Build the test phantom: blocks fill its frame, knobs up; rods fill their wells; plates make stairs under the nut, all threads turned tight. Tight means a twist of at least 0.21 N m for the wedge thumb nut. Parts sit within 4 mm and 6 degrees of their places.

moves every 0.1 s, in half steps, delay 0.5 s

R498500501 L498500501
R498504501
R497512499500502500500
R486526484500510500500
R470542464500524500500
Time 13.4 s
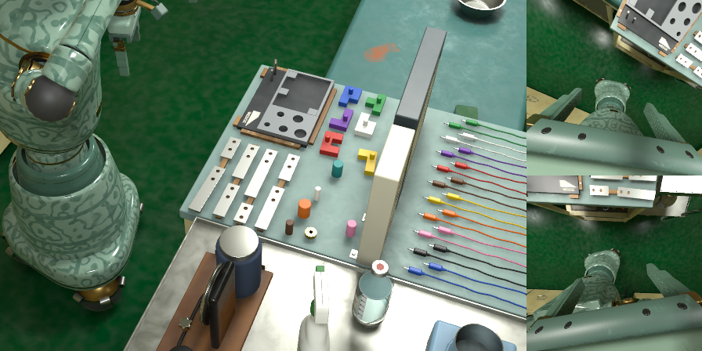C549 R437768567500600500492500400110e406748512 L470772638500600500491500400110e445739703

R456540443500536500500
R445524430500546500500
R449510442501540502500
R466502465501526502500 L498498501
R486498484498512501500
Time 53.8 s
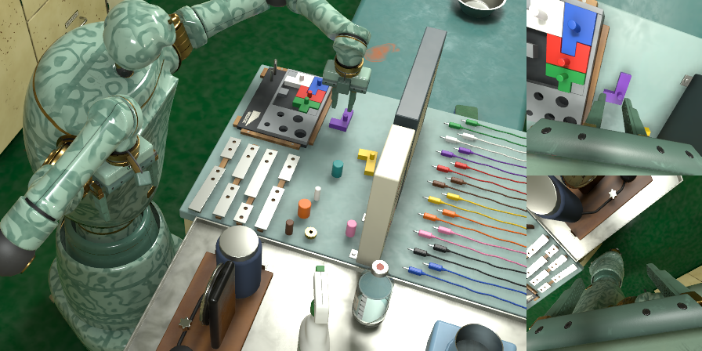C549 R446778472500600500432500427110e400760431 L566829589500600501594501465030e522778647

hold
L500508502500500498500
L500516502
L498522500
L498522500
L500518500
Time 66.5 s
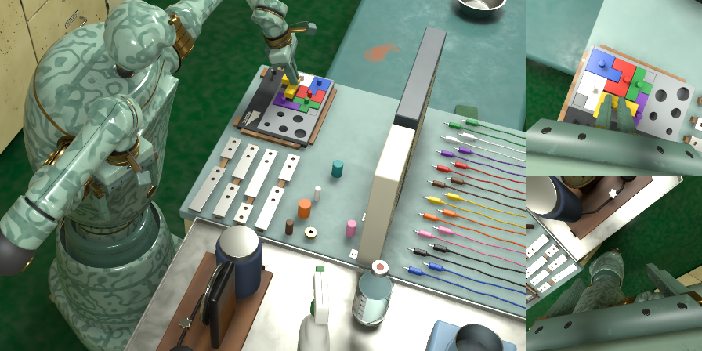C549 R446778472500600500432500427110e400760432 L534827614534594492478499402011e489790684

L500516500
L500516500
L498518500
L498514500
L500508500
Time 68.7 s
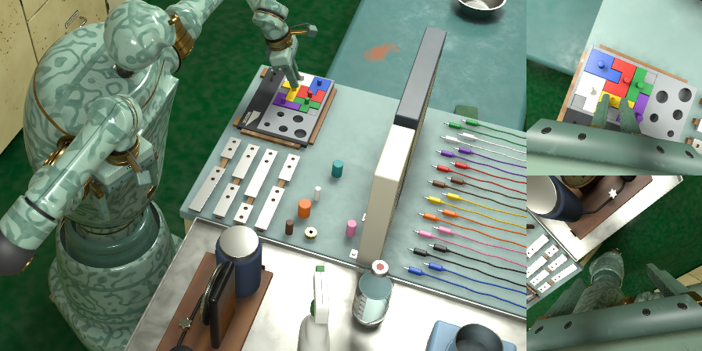C549 R446777472500600500432500427110e400760432 L535827612533594493478501402019e491789683

L538498384501496516500
L538498384501496516500
L536500386501496514500
L536500388501496514500
L536498390499494514500
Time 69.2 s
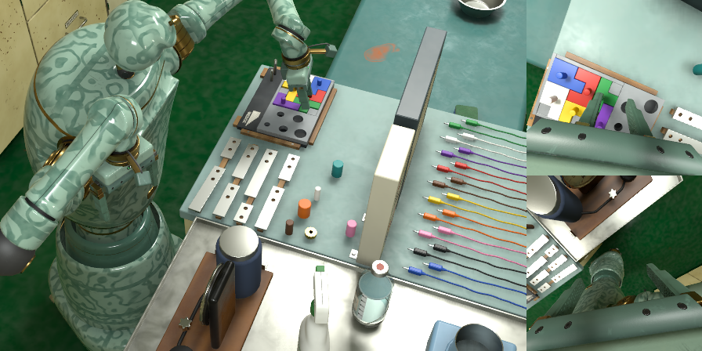C549 R446778472500600500432500427110e400761432 L544827589521598497482501402042e513774661

L534498396499496514500
L526502420499498510500
L518506447500498506500
L510508477
L503510492
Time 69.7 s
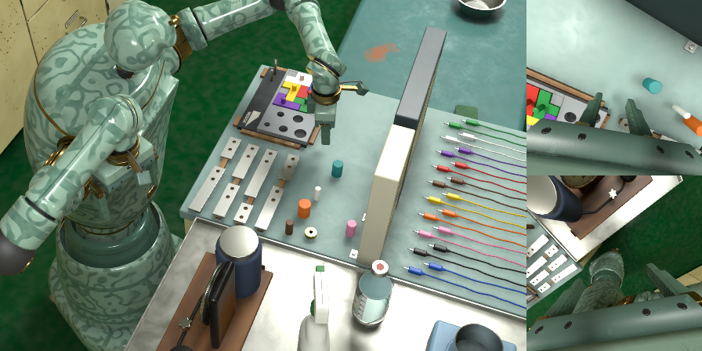C549 R446778472500600500432500427110e400761432 L554827558506600500487501401042e526770627

L500508500498500500500
L500502500
hold
hold
hold
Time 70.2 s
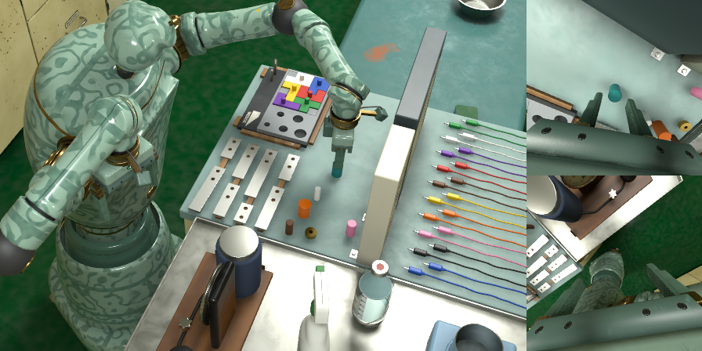C549 R446778472500600500432500427110e400761432 L558829545500600500488501401042e528772611

L500508502
L500520502500498500500
L500526500
L500526500
L500522500498500500500
L500516500
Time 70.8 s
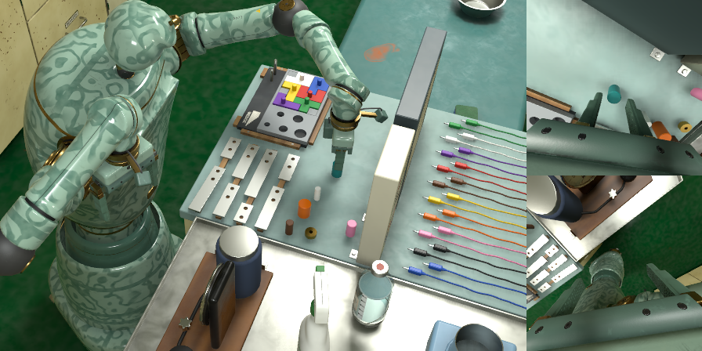C549 R446778472500600500432500427110e400761432 L558830545500600500489500401042e528773612

hold
L500500502500500500460
L500498502500500500460
L500498500500500500475
hold
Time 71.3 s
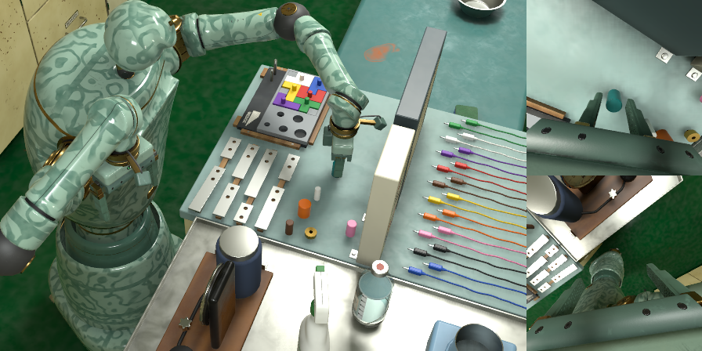C549 R446778472500600500432500427110e400761432 L558837545500600499489499401042e529776612

L498498500
L498490502
L498478502
L498460500
L498448500
L498458502
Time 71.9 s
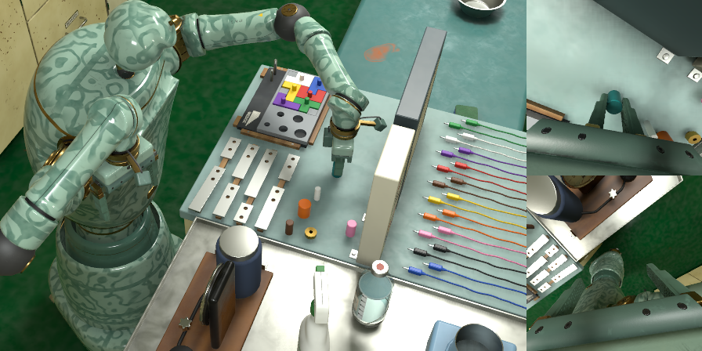C549 R446778472500600500432500427110e400761432 L558837545500600499489499401024e529776612

L496478506
L488490521500504500500
L477496542500508500500
L463498571500512500500
L451498595502516500500
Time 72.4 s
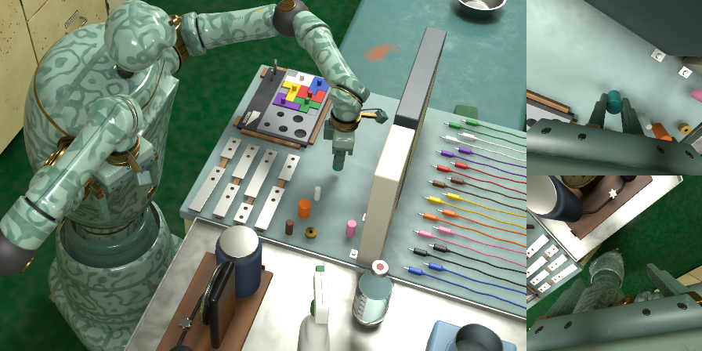C549 R446778472500600500432500427110e400761432 L558828545500600499489499401024e528771612

L442500610502520500500
L438500612502520502500
L442498606502518502500
L447498596502516502500
L461502569502512502500
